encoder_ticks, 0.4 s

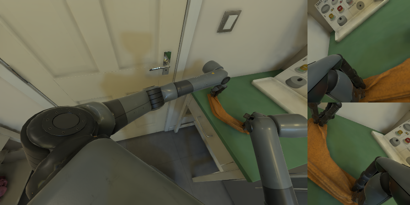R joints 13 29 -16 116 11 -87 37, 568 -249 844, 0 0 -100, 99 -16 0, 0, tips 16 34 123, 23 47 124, 6 47 124, -13 48 121. L joints 63 8 -40 53 48 -60 -2, 721 -63 844, -1 0 -100, -72 70 0, 0, tips 15 -36 123, 24 -48 124, 6 -48 124, -13 -48 121. Torso joints 589. Base. Camera 115 39 1338, 54 32 -78, 52 -86 0
2192,2382,1861,3373,2177,1059,2474,0,16,34,123,23,47,124,6,47,124,-13,48,121,2765,2142,1590,2651,2597,1365,2024,0,15,-36,123,24,-48,124,6,-48,124,-13,-48,121,589,0,0,2048

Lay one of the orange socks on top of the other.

2193,2382,1862,3374,2178,1057,2474,28,17,21,123,26,71,125,6,69,125,-15,72,122,2767,2142,1591,2651,2597,1363,2024,27,16,-22,124,26,-69,125,6,-70,125,-15,-72,122,589,0,0,2048
